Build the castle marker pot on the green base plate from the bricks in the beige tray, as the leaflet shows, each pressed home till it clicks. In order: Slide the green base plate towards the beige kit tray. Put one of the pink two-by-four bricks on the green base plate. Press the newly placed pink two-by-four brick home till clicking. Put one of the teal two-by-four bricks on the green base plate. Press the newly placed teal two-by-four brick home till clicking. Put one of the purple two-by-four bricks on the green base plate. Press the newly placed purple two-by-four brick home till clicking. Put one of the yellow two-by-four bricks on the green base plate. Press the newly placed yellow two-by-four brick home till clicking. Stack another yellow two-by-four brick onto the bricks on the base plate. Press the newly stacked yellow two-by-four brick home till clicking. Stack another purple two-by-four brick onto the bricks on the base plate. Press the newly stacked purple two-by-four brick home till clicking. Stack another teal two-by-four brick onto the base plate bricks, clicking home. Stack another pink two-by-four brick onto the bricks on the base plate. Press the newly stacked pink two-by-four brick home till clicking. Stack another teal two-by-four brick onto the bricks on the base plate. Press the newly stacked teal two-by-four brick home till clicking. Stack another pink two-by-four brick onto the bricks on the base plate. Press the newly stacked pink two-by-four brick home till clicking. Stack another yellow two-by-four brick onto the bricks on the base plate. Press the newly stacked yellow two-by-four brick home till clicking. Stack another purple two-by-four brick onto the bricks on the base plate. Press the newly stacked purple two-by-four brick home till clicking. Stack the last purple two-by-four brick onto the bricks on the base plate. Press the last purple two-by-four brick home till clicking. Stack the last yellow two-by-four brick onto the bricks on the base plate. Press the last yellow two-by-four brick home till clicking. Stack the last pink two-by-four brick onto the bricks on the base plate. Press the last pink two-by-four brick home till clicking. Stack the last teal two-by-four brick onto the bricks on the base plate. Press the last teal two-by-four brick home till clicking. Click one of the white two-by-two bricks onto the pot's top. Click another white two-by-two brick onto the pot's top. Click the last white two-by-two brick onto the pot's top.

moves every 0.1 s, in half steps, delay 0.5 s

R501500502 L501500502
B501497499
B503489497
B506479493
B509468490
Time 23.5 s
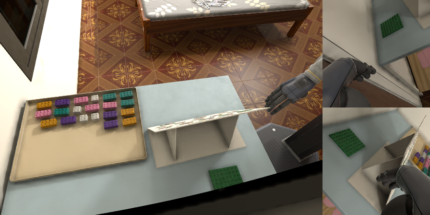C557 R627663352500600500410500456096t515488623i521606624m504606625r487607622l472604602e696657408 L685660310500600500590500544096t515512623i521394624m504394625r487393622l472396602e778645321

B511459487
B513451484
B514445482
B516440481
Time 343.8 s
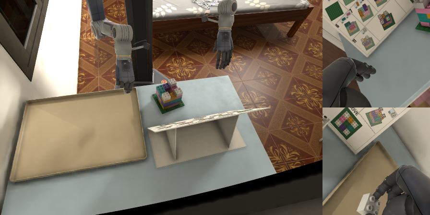C557 R470682388480598494529500404015t515526624i515565625m507545563r490542556l478542551e429666472 L578681437500600501498499600096t515512623i521394624m504394625r488393622l472396602e596576517

R558494517499492498500
R540500511500494500500
R522506508500496500500
R507508505
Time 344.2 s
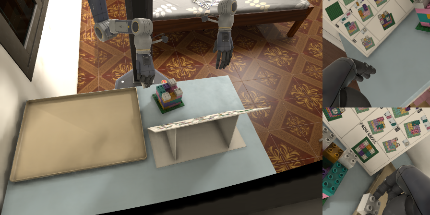C557 R491678393480598493535500406015t515526624i515565625m507545563r490542556l478542551e437663465 L578681437500600500498500600096t515512623i521394624m504394625r488393622l472396602e596576517

R500508503
hold
R497502503
R497502503
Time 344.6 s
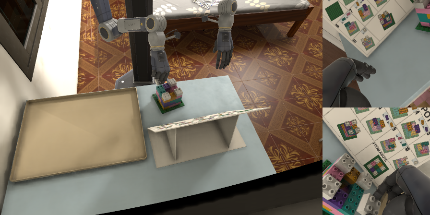C557 R505677396480598492540500408015t515526624i515565625m507545563r490542556l478542551e443660461 L578681437500600500498500600096t515512623i521394624m504394625r488393622l472396602e596576517

hold
R497500500
hold
R498498501
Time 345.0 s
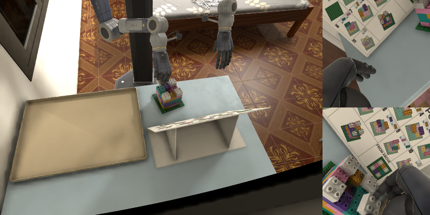C557 R506679397481598492541500409015t515526624i515565625m507545563r490542556l478542551e443660461 L578681437500600500498500600096t515512623i521394624m504394625r488393622l472396602e596576517

hold
hold
R498512501
R498524501500502497500
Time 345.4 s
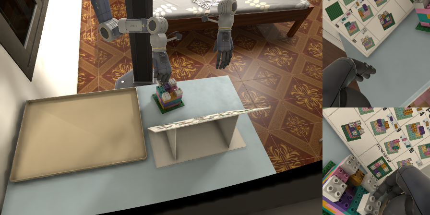C557 R506679397481598492541500409015t515526624i515565625m507545563r490542556l478542551e443660462 L578681437500600500498500600096t515512623i521394624m504394625r488393622l472396602e596576517

R496528501
R496526501
R498520501t505533487r500501500
R500512503
R500512503
R498516501
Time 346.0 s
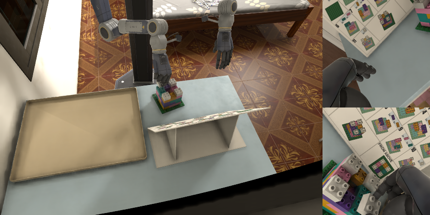C557 R506682397481598492541500409015t515526624i515565625m507545563r490542556l478542551e442661462 L578681437500600500498500600096t515512623i521394624m504394625r488393622l472396602e596576517

R497522503
R497528503501500502500
R497528503t503533488
hold
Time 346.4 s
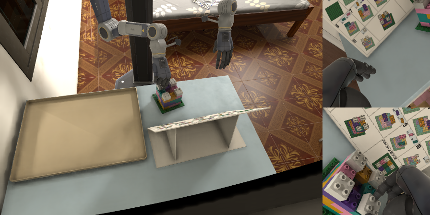C557 R506686396482598492540500408015t516526624i515565625m507545563r490543556l478542551e441661464 L578681437500600500498500600096t515512623i521394624m504394625r488393622l472396602e596576517

R496522501
R496518501
R496514501
R494510502
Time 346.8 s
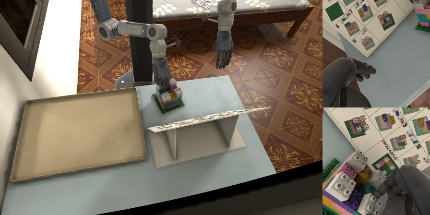C557 R507687396482598490540498408015t515525624i515565625m507545563r490543556l478542551e441661464 L578680437500600500498500600096t515512623i521394624m504394625r488393622l472396602e596576517

hold
hold
hold
R496502501
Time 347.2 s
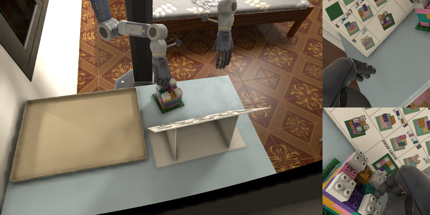C557 R507687396482598491540499408015t513525624i515565625m507545563r490543556l478542551e441661464 L578681437500600500498500600096t515512623i521394624m504394625r488393622l472396602e596576517

R496496501
R497494503
R497492503
hold
hold
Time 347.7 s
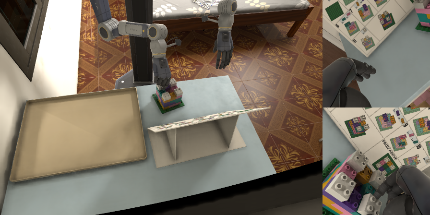C557 R507687396482598491540499408015t514525624i515565625m507545563r490543556l478542551e441661464 L578681437500600500498500600096t515512623i521394624m504394625r488393622l472396602e596576517

R498498501
hold
hold
R498498501500502500500
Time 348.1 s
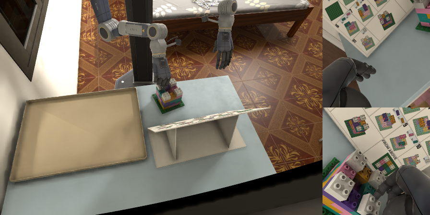C557 R506686396481598492540500408015t514525624i515565625m507545563r490543556l478542551e442661463 L578681437500600501498499600096t515512623i521394624m504394625r488393622l472396602e596576517

R498500501499504498500
R498504501499504498500
R498508501
R498512501
R497516503
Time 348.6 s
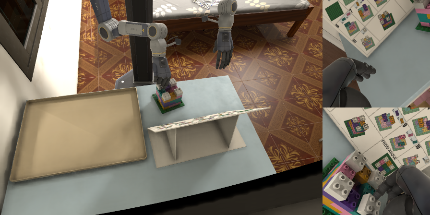C557 R506686396481598492540500408015t514525624i515565625m507545563r490543556l478542551e442661463 L578681437500600501498499600096t515512623i521394624m504394625r488393622l472396602e596576517

R497520503
R497526503
R497522503
R497520503
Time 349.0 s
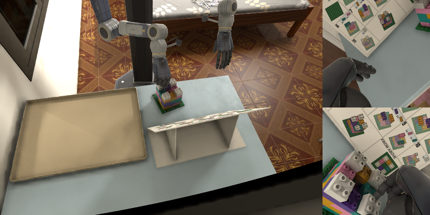C557 R506687396482598492538499408015t514525624i515565625m507545563r490543556l478542551e442661463 L578681437500600500498500600096t515512623i521394624m504394625r488393622l472396602e596576517

R497516503
R496512501
R496506501
R497504503
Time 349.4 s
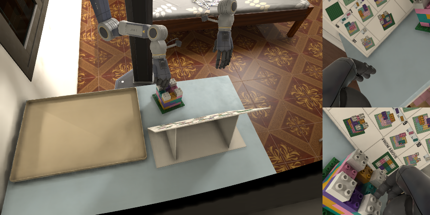C557 R507688396482598491538498408015t513525624i515565625m507545563r490543556l478542551e441662464 L578681437500600500498500600096t515512623i521394624m504394625r488393622l472396602e596576517

R497504503
hold
hold
Rt502517496i503483495
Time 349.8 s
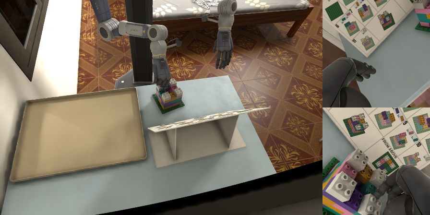C557 R507688396482598491538499407015t513525624i515565625m507545563r490543556l478542551e441662464 L578681437500600500498500600096t515512623i521394624m504394625r488393622l472396602e596576517

Rt499500500i500499500
Rt500499500i500501500
Rt500498500i500503500
Rt500497500i500503500
Rt501496500i500505500m500499503r500499502l500499501
Rt501497500m500500506r500497503l501497503
Rt501499500i500504500m500500506r500499505l501498505
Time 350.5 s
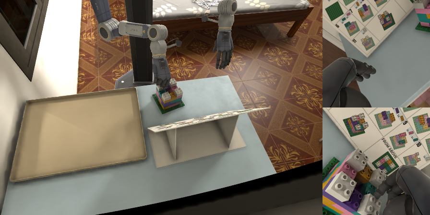C557 R506687396482598492538499407016t513524624i515566625m507545563r490543556l478542551e442662464 L578681437500600500498500600096t515512623i521394624m504394625r488393622l472396602e596576517

R498498501i500501500m500500506r500499503
Rt501501500m500499505r500500502
R498494501m500499504r500501504l500501503
R498490501r500501504
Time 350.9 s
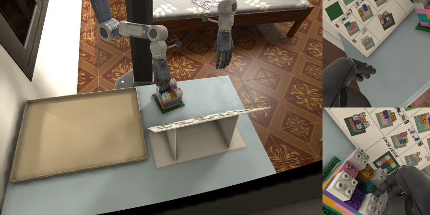C557 R506688396482598492538500408021t513521624i515570625m507545563r490543556l478541551e441662464 L578681437500600500498500600096t515512623i521394624m504394625r488393622l472396602e596576517

R498480501m499500502
R498470501r500500502l500500501
R490462503500506500500r500499501
R477456506500516500500
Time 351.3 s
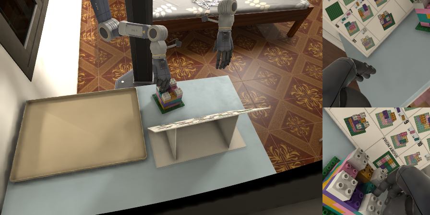C557 R506688396482598492538499408024t514520624i515573625m507544570r490541561l479539555e441662464 L578681437500600500498500600096t515512623i521394624m504394625r488393622l472396602e596576517

R468458509501524502500l501499501
R465462508501526502500r500499501
R474472506500520500500
R485488504500510500500
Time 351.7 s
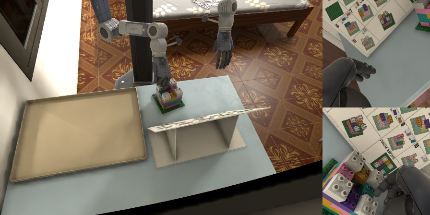C557 R506684396482598492538499408022t515521624i515573626m506543574r490542565l478540558e442661463 L578681437500600500498500600096t515512623i521394624m504394625r488393622l472396602e596576517

hold
R498500501
hold
hold
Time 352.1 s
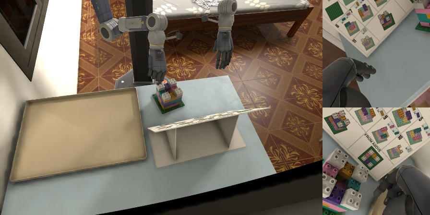C557 R501675398480598495523500403022t515521624i515573626m506543574r490541566l479539559e444660462 L578681437500600500498500600096t515512623i521394624m504394625r488393622l472396602e596576517

R497484505t500495500i500504500
R495470509t500487500i500513500
R486460524t500479500i500521500
R478456539
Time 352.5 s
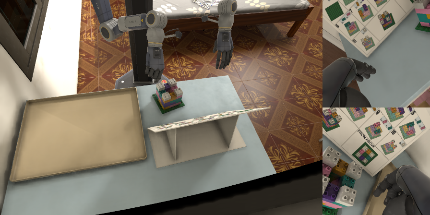C557 R499674398480598496519500402022t515521624i515573626m506543574r490540566l479539559e444660462 L578681437500600500498500600096t515512623i521394624m504394625r488393622l472396602e596576517

R469460560
R462466576
R457470583
R457474580e490514532
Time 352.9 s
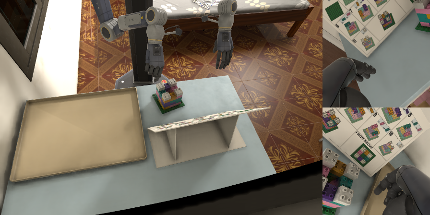C557 R498670399480598496519500402034t515513624i515581626m506543574r490540566l479539559e445659461 L578681437500600500498500600096t515512623i521394624m504394625r488393622l472396602e596576517

R465478571e503512544
R472482560e517510564
R478488545e519508563
R482492531e516504547
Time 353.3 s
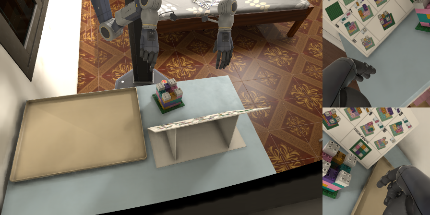C557 R492662413481598496519499402055t515499624i515594626m506543574r490540566l479539559e443661464 L578681437500600500498500600096t515512623i521394624m504394625r488393622l472396602e596576517

R489496517e511500525
R495498507
hold
hold
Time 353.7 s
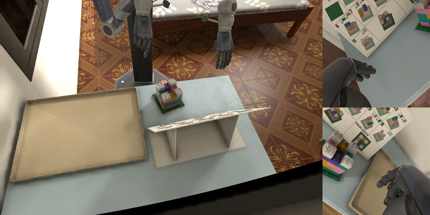C557 R485657427481598496519500402055t515499624i515594626m506543574r490540566l479539559e443664475 L578681437500600500498499600096t515512623i521394624m504394625r488393622l472396602e596576517

hold
hold
hold
hold
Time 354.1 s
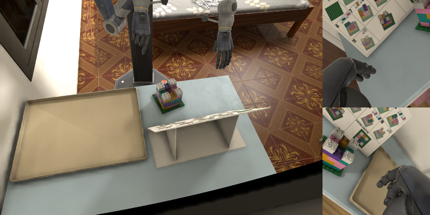C557 R484656430480598496519500402055t515499624i515594626m506543574r490540566l479539559e445665482 L578681437500600500498500600096t515512623i521394624m504394625r488393622l472396602e596576517

hold
hold
hold
hold
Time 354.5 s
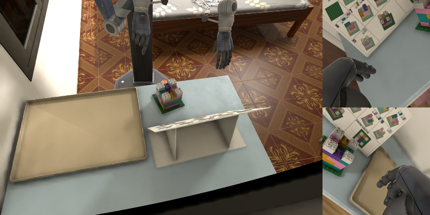C557 R484656430480598496519500402055t515499624i515594626m506543574r490540566l479539559e445665481 L578681437500600500498500600096t515512623i521394624m504394625r488393622l472396602e596576517

hold
hold
hold
hold
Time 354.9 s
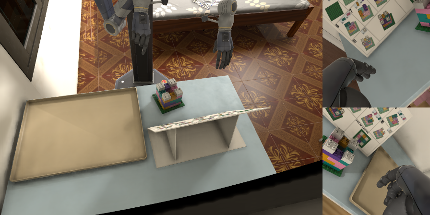C557 R484656430480598496519500402055t515499624i515594626m506543574r490540566l479539559e445665481 L578681437500600500498500600096t515512623i521394624m504394625r488393622l472396602e596576517

done
